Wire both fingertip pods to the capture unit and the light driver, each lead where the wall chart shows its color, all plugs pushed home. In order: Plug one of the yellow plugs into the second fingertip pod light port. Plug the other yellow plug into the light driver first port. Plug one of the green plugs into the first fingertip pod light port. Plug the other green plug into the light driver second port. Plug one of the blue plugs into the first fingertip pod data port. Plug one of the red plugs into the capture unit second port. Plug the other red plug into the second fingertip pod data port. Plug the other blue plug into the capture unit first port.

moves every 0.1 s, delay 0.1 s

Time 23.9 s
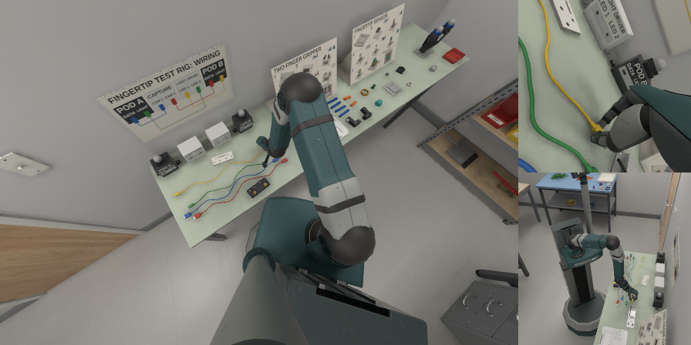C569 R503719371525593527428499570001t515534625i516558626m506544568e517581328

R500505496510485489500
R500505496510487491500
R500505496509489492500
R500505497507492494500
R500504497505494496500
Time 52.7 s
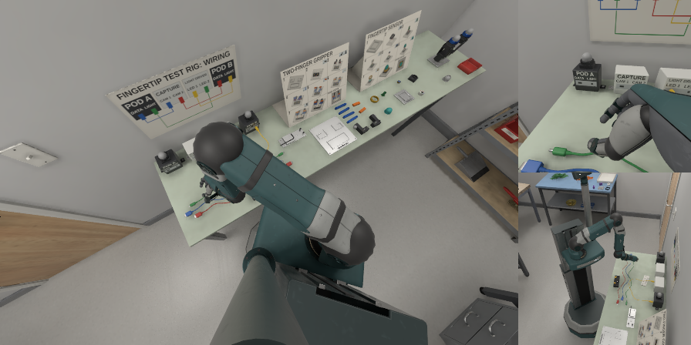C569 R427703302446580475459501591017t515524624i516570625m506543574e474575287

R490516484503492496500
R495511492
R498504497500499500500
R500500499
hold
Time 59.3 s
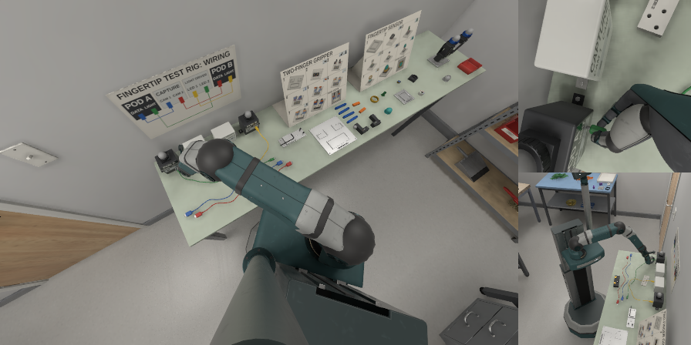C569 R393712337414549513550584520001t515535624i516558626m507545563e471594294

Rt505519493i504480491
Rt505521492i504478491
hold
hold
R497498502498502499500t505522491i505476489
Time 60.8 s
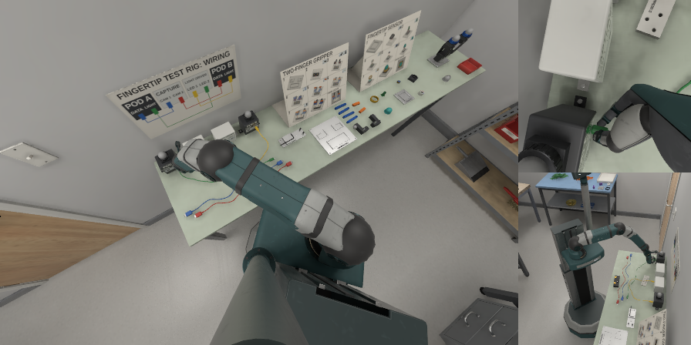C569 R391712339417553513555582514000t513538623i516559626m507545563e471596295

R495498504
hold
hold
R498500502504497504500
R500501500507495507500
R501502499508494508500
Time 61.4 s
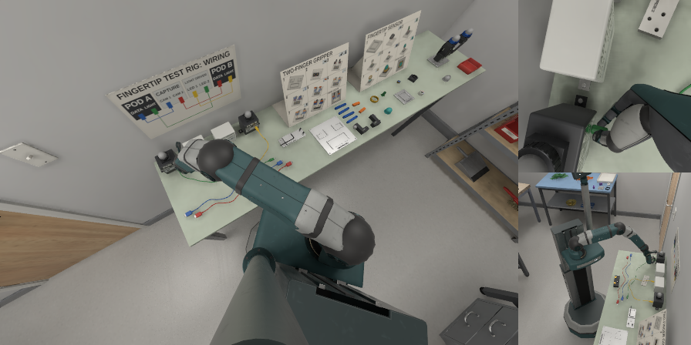C569 R392712338414549512550584520000t515537624i516558626m507545563e471595294

R502502498508494507500
R502501499505496504500
R501500499
hold
hold
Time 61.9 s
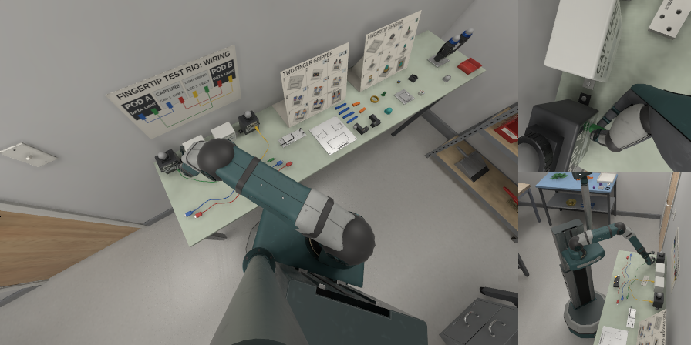C569 R392712338410542511544585529000t518536624i516558626m507545563e471595294

hold
hold
R501499499
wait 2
R501498501498502499500t503518493i504479491
R502497502496503497500t501506498i501493498
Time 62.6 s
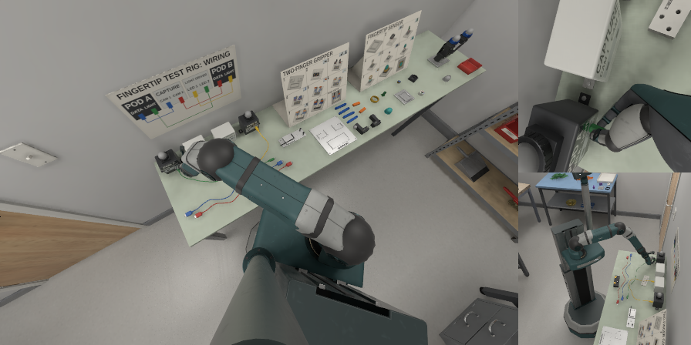C569 R392712338410543511544585529000t518536624i516558626m507545563e471595294

R508494503498501497500t500499500i500501500
R518492503501498498500t501497500i500503500
R533489504505493497500t501495500i500504499
R544488506509488496500t499489500i499512499m500498503
R553488508513483494500t498490500m500499507
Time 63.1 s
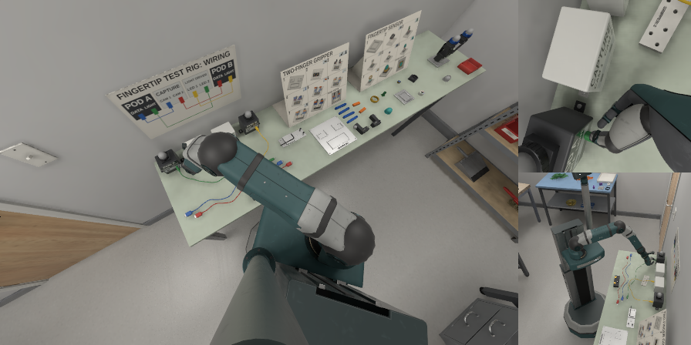C569 R402709339412548508547582533006t518532624i516562626m507545563e475585297

R558489508515479491500i500507500m500499505
R560490508516477489500t498497500i500502500m500500506
R559491509516478489500m500500505
R556492509516478489500m500500505
R555492508516478488500
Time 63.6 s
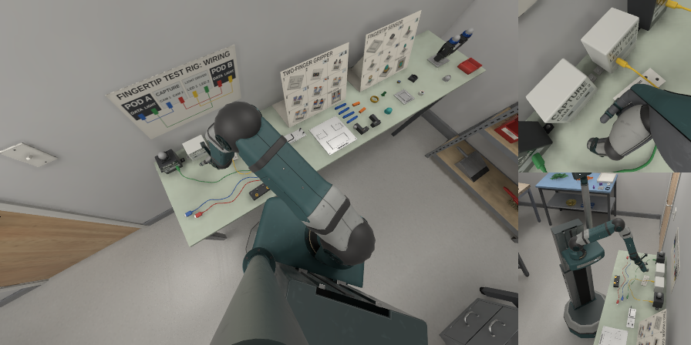C569 R433704343422562491539559571018t516524624i515570625m507543572e488572305

R554493507515478486500
R554494507515478486500
R553495507515479485500
R552495507514479484500
R551496507513479483500
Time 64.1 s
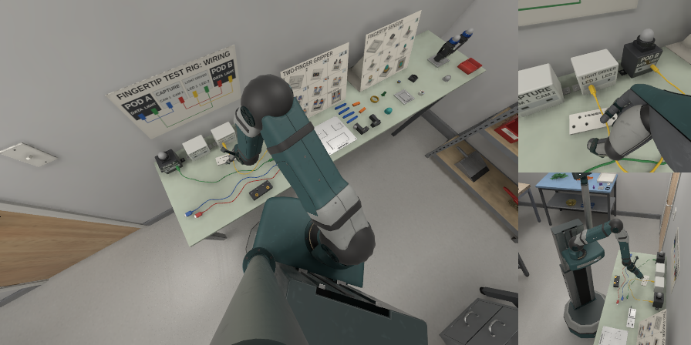C569 R462701346446583485516528595018t515524624i515570625m507543574e502564311

R551497506513479483500
R550498506513479482500
R550499506512480482500
R550501506511480481500
R549503506510480481500
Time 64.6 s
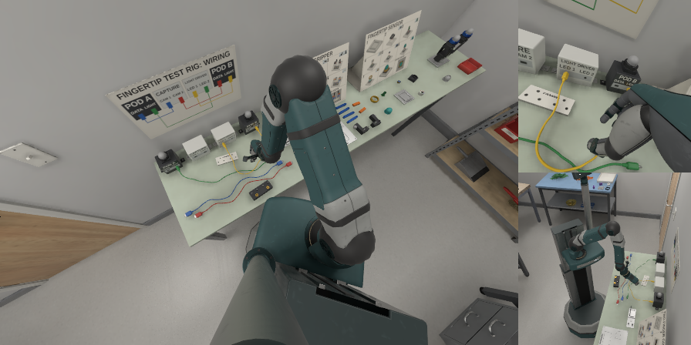C569 R490700350481598492484505599018t515524624i515570625m507543574e515561316

R544505505509482482500
R538507504507485484500
R529510503505490488500
R519512502503494493500
R510508502502497496500
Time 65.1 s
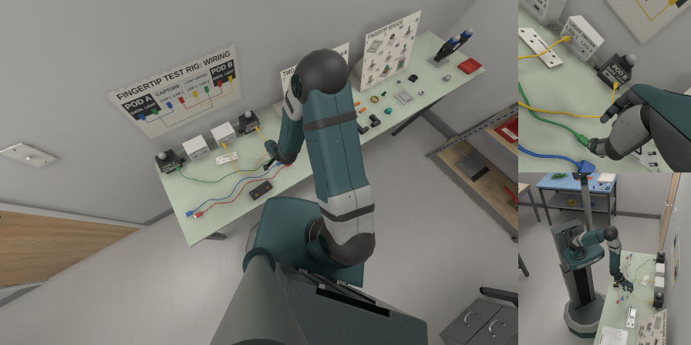C569 R510704352508600504459500591018t515524624i515570625m507543574e523564321

hold
hold
hold
R498507501t500502500i500498500
R496516502t500510498i501490498m500500498
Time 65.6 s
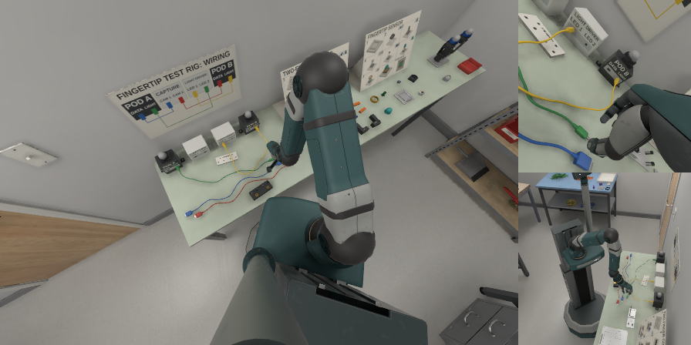C569 R512706353511599505457500590018t515524624i515570625m507543574e523566323

R495524502499499500500t500503500i500497500m499500500
R495527501t501512497i502489497m500500498
R497522501500500501500t500501500i500499500m500500501
R499515501t501509498i501491498m500500499
R500508500t499497501i499503501m500500501
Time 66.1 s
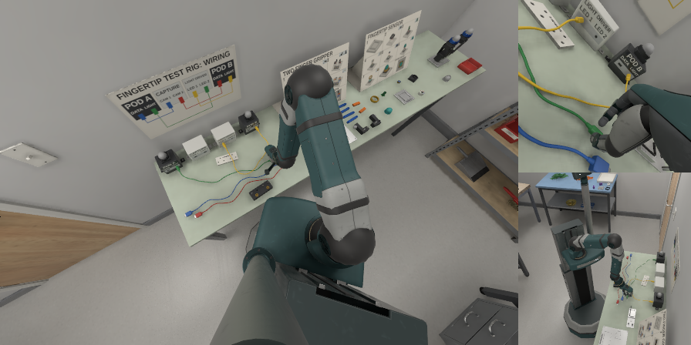C569 R510717354510599504457500590004t516533623i516561624m507543573e520577328

Rt499494502i499506502m500500501
Rt499492502i498508502
hold
Rt500504501i500498501
Rt500506500i500496500
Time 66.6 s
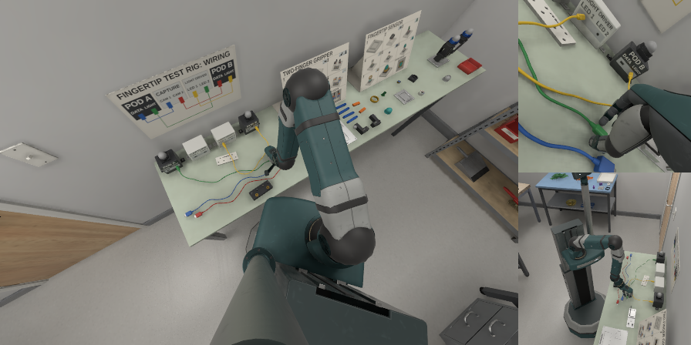C569 R510719354510599505457500590012t515528624i515565625m507543574e520578328

Rt500507500i500495500
Rt500507500i501493500
hold
Rt500506500i501493500
Rt501504498i501495498
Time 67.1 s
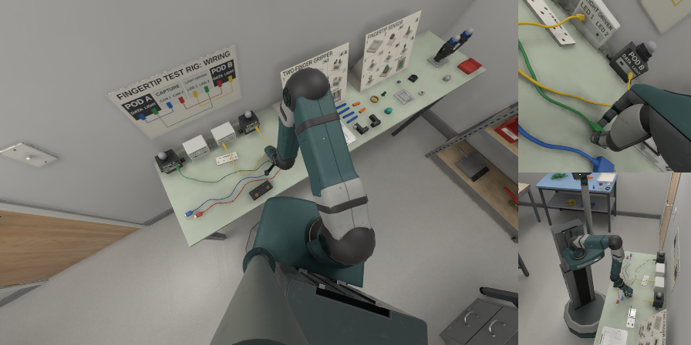C569 R510718354510599505457500590002t515535625i516560626m507543574e520578328

Rt501507497i501493497m500500498
R501502499500499499500m500500497
R500501499501496497500m500500497
R500501499502492495500t500506498m500500497
R499502498504488493500
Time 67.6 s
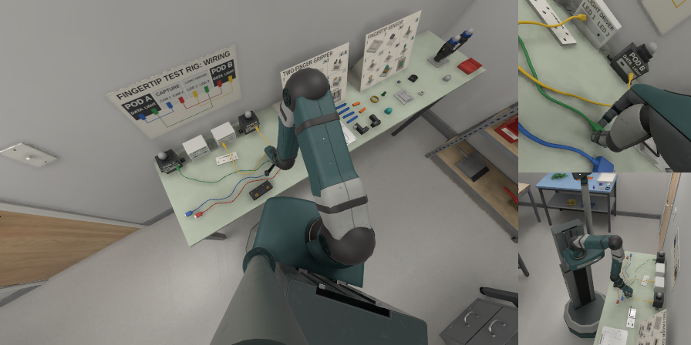C569 R510719354512599507453500588001t515536624i516560626m507543571e520578328

R499502498506485491500m500500497
R499503497507482489500
R498503497509481488500
R499504496511481488500m500501498
R499504496512482488500
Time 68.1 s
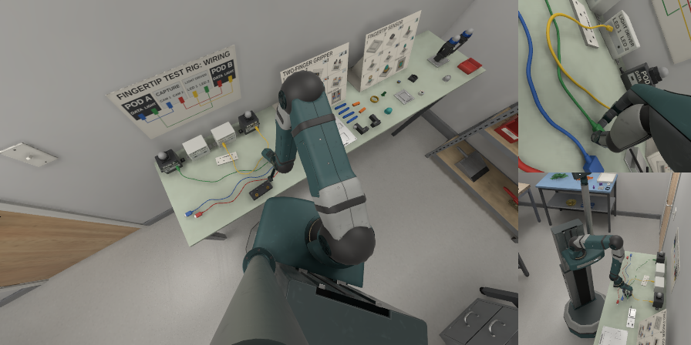C569 R509719354525593526429500571001t515536624i516559625m507543568e517581328

R499504496512484489500
R499504496511487491500
R500503497508491493500
R500503498506494495500
R500503499503496497500
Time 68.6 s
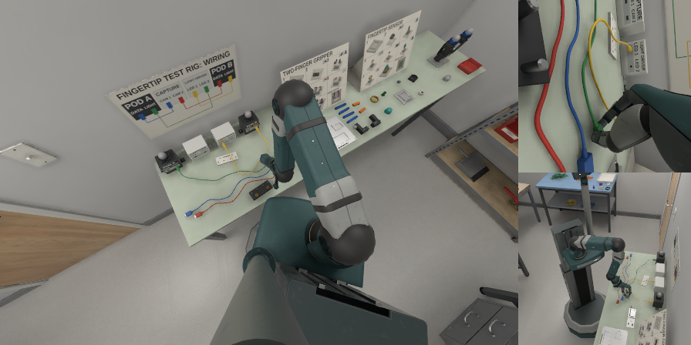C569 R510719353530581550415500552001t515536624i516559625m507545566e514587329

R500502499501499499500
hold
hold
hold
Rt501507498i501492498
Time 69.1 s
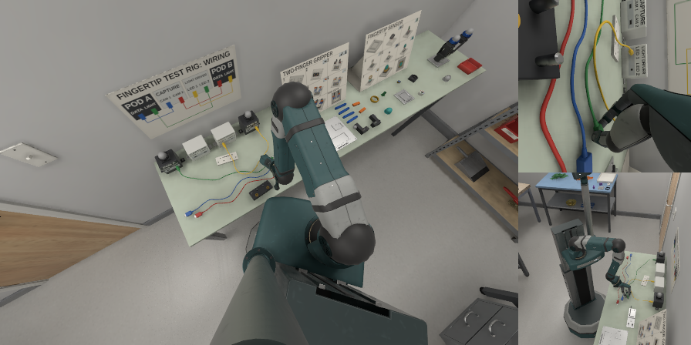C569 R509719353530580552414500550000t515537624i516559625m507545566e514588329

R500501499t502514495i503484494
R498494499499499499500t503522491i505476490m500500499
R494485499499497499500t503524490i505475488m500500498
R488473500499495497500i505476489m500500497
R482466502499491494500
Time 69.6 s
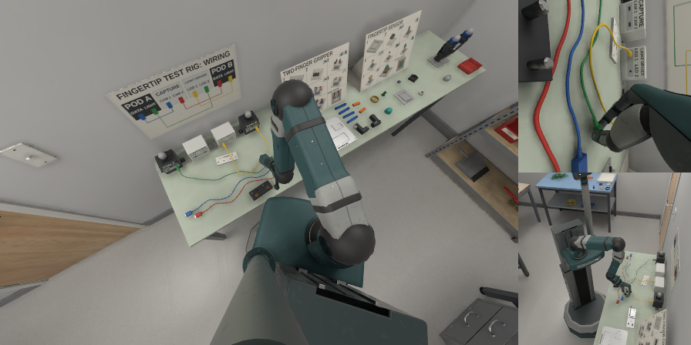C569 R508715353530580552412501548000t515537624i516557625m507545565e513581326

R474464504498485489500
R467466506497480485500
R464473507497478483500
R465482508496477482500
R466490510496476482500
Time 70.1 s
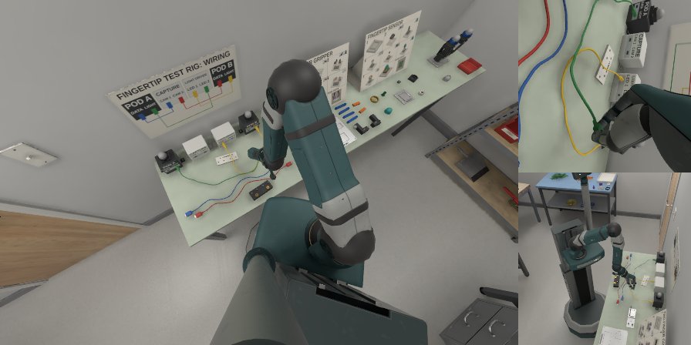C569 R492698356531575559405525518000t515537624i516558625m507544563e509561313

R466496511497476482500
R465502512497476483500
R465507514496476483500
R465514517496476484500
R465520518496477485500
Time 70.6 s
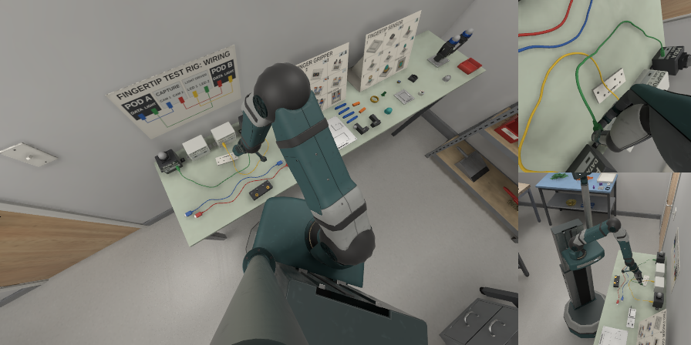C569 R474698363525569568420554474000t515537624i516558625m507544563e501565311

R469525518497481489500
R476525517498487492500
R484521513499493496500
R491515509
R496508504500499500500
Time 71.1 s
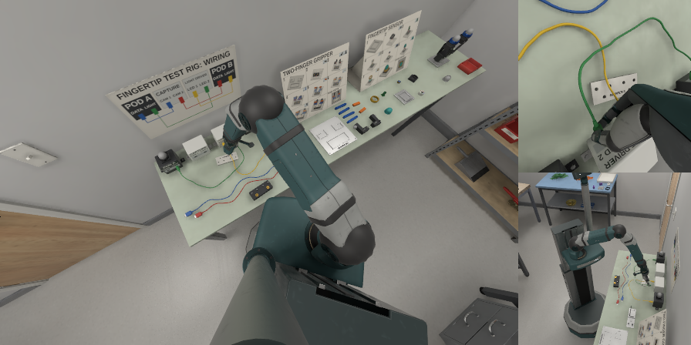C569 R462710372519569570439564453000t515537624i516558625m507544563e495580315

hold
hold
R500500499
R500500500
R499501503
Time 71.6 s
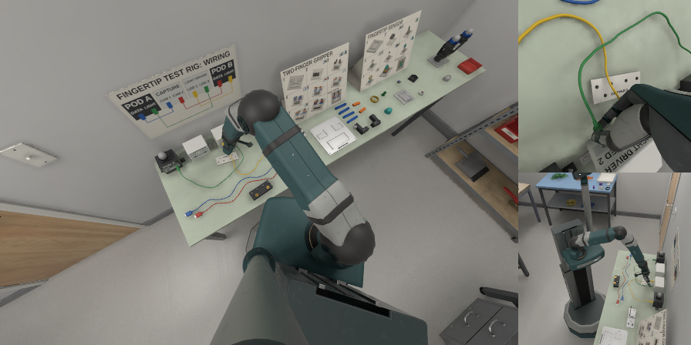C569 R461712373518569570439564453000t515537624i516558625m507544563e494580315

R498501505500501500500
R498501506
R497500505
R497499504499499499500
R498499503499497498500
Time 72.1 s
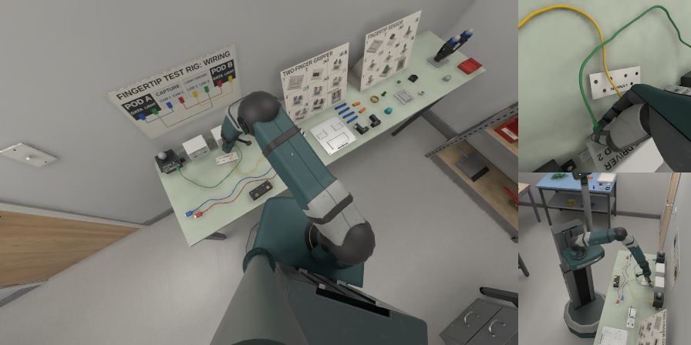C569 R460712376519569570440564453000t515537624i516558625m507544563e494582316

R499499504498496497500
R498500504498496497500
R498500503499497498500
hold
hold
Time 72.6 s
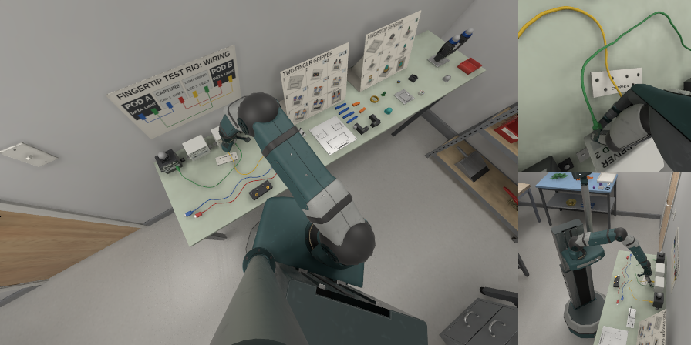C569 R459712377518570569445565448000t517536624i516558625m507544563e494583317

R498500504499498498500
R497500507498496497500
R497499508499496498500
R497498508500498499500
R496498508500499500500t499525489m500501499
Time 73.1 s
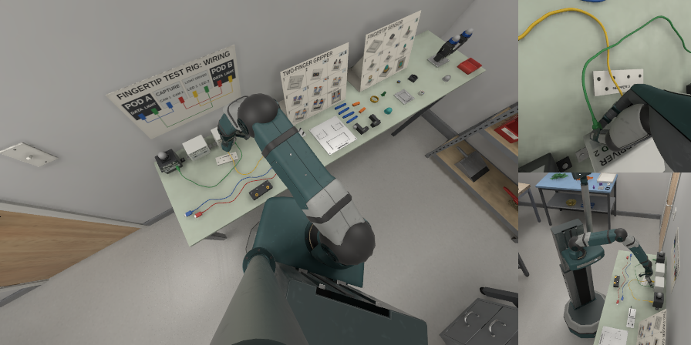C569 R459712378518571568450566444000t518537624i516558625m507544563e494585317

R494499508
R494501508
Rt496523490i505474488
R498502506
R500501506
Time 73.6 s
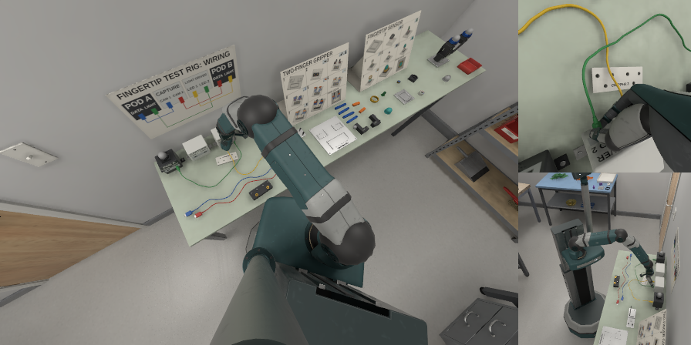C569 R458712379518571568450566444000t520538624i516559625m507545562e493586318

R499500506
hold
R499499506
Rt494523490
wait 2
R499501502503504504500
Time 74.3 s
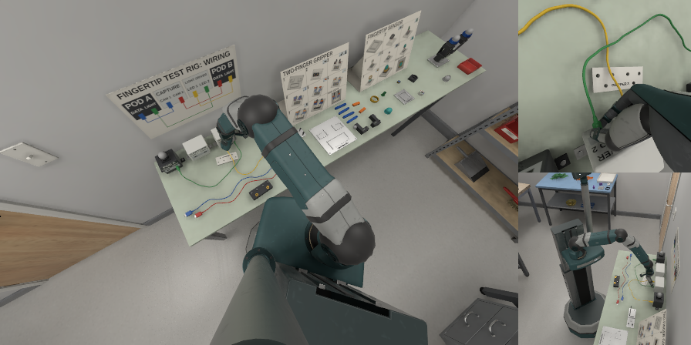C569 R458712379518571568450566444000t519538624i516559626m507545562e494586318

R500501499505508507500
R501502497505510508500
R501502496504509508500
R501501497502506505500i505472487
hold
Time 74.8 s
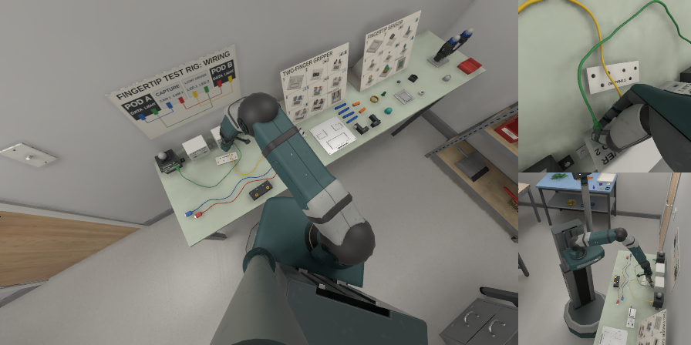C569 R458712377519568571436563456000t515537624i516559625m507545562e494583316

R501501498500500500500
hold
hold
R499500499498497497500t499518493i503479491
R498498500497495495500t500506498i501493498
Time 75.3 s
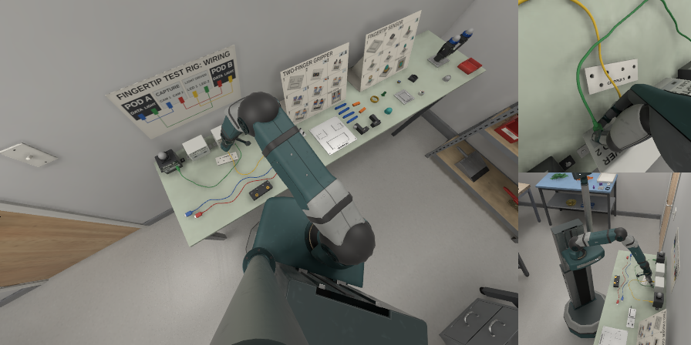C569 R458712378519568571435563457000t514537624i516558626m507545562e494583316

R496494496498495497500t500499500i500501500
R494488491500497500500t499497500i500503500
R490479483503499504500t499496500i500505500
R488473477505502508500t500486500i500514500m500499505
R486471474508505513500i499512500m500498507
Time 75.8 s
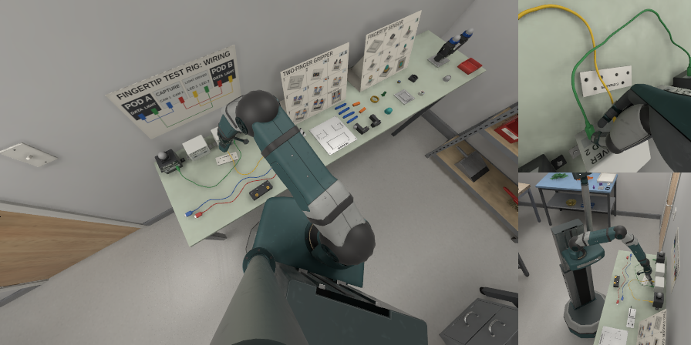C569 R455705373516567572437563454006t515533624i516563626m507545563e493575312

R485472474509508518500m499500506
R486476477509509521500m499500506
R488480481509509522500m500500505
R491486485507507520500m500500502
R494490489505506516500i500499500m500500502
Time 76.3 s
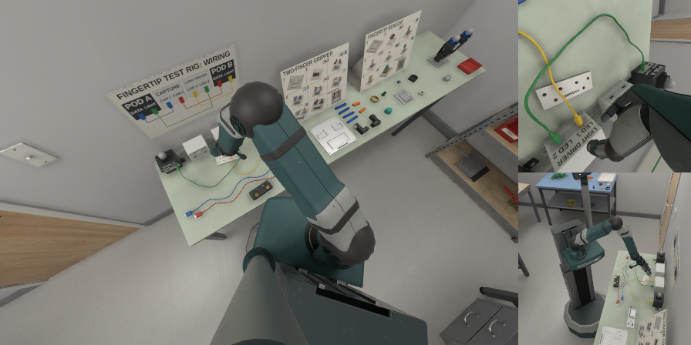C569 R448692361505559581413543474023t515521624i515574626m506544572e492565304

R495493493503504512500
R496496495502503509500
R499499497502501505500m500500501
hold
R500500500500500500500
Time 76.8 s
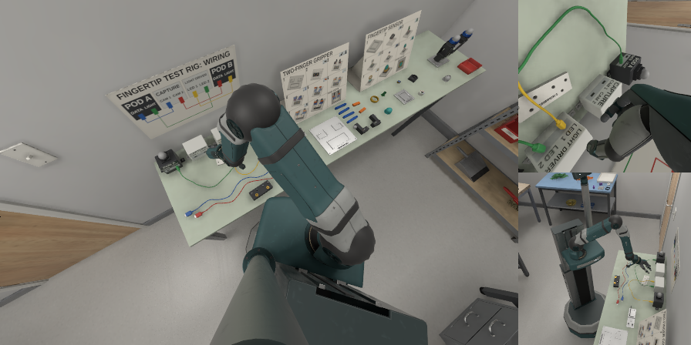C569 R446689358500555583406528481022t515521624i515573626m506544574e492565303

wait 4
R500500501
hold
hold
hold
B499500498
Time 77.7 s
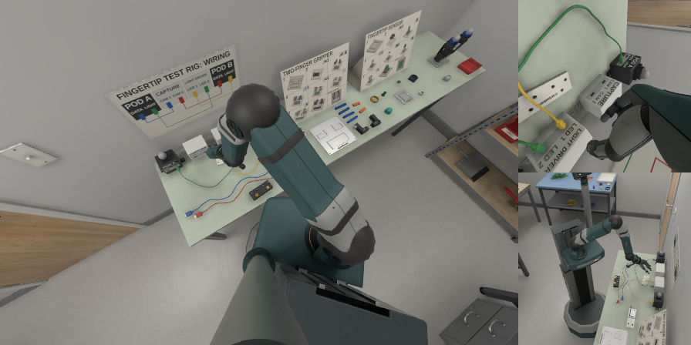C569 R445690359500556583406528481022t515521624i515573626m506544574e491565303

B495500495
B490500489
B484500482
B478501475
R501499500 B473501468
